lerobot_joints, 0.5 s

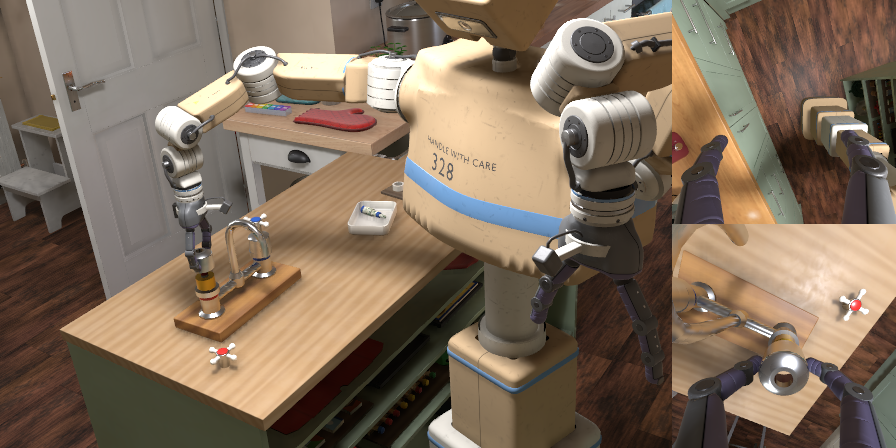R joints 98 67 -119 72 -70 10 52, 352 -572 169, 0 0 -100, 73 68 1, 46, tips 0 -32 146, 0 31 146. L joints -23 146 23 81 -84 50 -162, 366 455 483, 2 0 -100, 0 -100 0, 126, tips 0 75 146, 0 -74 147. Torso joints 668. Base. Camera 971 906 1015, -49 -74 -45, -80 59 -10
{"right_j1.pos": 98.4, "right_j2.pos": 67.2, "right_j3.pos": -119.4, "right_j4.pos": 71.9, "right_j5.pos": -69.8, "right_j6.pos": 9.7, "right_j7.pos": 52.4, "right_grip.pos": 36, "right_thumb_x.pos": 0.0, "right_thumb_y.pos": -31.6, "right_thumb_z.pos": 145.6, "right_index_x.pos": 0.0, "right_index_y.pos": 30.8, "right_index_z.pos": 146.2, "left_j1.pos": -22.7, "left_j2.pos": 145.8, "left_j3.pos": 23.3, "left_j4.pos": 81.4, "left_j5.pos": -84.4, "left_j6.pos": 50.5, "left_j7.pos": -161.8, "left_grip.pos": 100, "left_thumb_x.pos": 0.0, "left_thumb_y.pos": 74.5, "left_thumb_z.pos": 146.0, "left_index_x.pos": 0.0, "left_index_y.pos": -74.1, "left_index_z.pos": 146.5, "t1.pos": 667.5, "forward.pos": 0.0, "left.pos": 0.0, "turn_left.pos": 0.0}

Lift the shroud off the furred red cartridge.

{"right_j1.pos": 102.9, "right_j2.pos": 67.9, "right_j3.pos": -118.2, "right_j4.pos": 72.7, "right_j5.pos": -75.6, "right_j6.pos": 9.5, "right_j7.pos": 51.6, "right_grip.pos": 25, "right_thumb_x.pos": 0.0, "right_thumb_y.pos": -18.0, "right_thumb_z.pos": 142.5, "right_index_x.pos": 0.0, "right_index_y.pos": 11.5, "right_index_z.pos": 141.3, "left_j1.pos": -22.7, "left_j2.pos": 145.9, "left_j3.pos": 23.3, "left_j4.pos": 81.4, "left_j5.pos": -84.4, "left_j6.pos": 50.5, "left_j7.pos": -161.8, "left_grip.pos": 100, "left_thumb_x.pos": 0.0, "left_thumb_y.pos": 74.5, "left_thumb_z.pos": 146.0, "left_index_x.pos": 0.0, "left_index_y.pos": -74.1, "left_index_z.pos": 146.5, "t1.pos": 667.5, "forward.pos": 0.0, "left.pos": 0.0, "turn_left.pos": 0.0}
